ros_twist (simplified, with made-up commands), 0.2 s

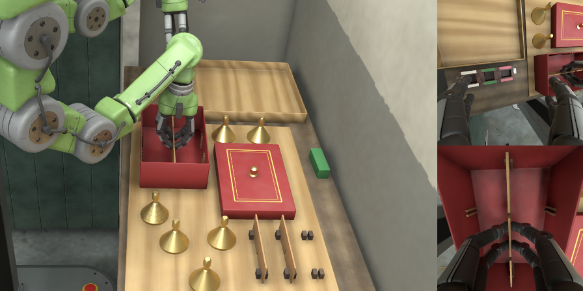R 361 115 845, -4 0 -100, 100 -1 -4, 0, tips 18 -6 145, 18 6 146, -18 6 146, -18 -6 146. L 378 397 959, 14 -28 -95, -12 -96 27, 126, tips 18 74 147, 18 -74 147, -18 -74 147, -18 74 147. Base. Camera 262 -1077 1762, 14 78 -61, 99 -9 11

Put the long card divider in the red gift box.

right_twist: {linear: {x: -0.001, y: -0.001, z: -0.020}, angular: {x: 0.00, y: 0.00, z: 0.00}}
right_gripper: {position: 0.000}
right_thumb: {thumb_x: 0.000, thumb_y: 0.000, thumb_z: 0.000}
right_index: {index_x: 0.000, index_y: 0.000, index_z: 0.000}
right_middle: {middle_x: 0.000, middle_y: 0.000, middle_z: 0.000}
right_ring: {ring_x: 0.000, ring_y: 0.000, ring_z: 0.000}
left_twist: {linear: {x: 0.000, y: 0.000, z: 0.000}, angular: {x: 0.00, y: 0.00, z: 0.00}}
left_gripper: {position: 0.126}
left_thumb: {thumb_x: 0.000, thumb_y: 0.000, thumb_z: 0.000}
left_index: {index_x: 0.000, index_y: 0.000, index_z: 0.000}
left_middle: {middle_x: 0.000, middle_y: 0.000, middle_z: 0.000}
left_ring: {ring_x: 0.000, ring_y: 0.000, ring_z: 0.000}
cmd_vel: {linear: {x: 0.000, y: 0.000}, angular: {z: 0.00}}
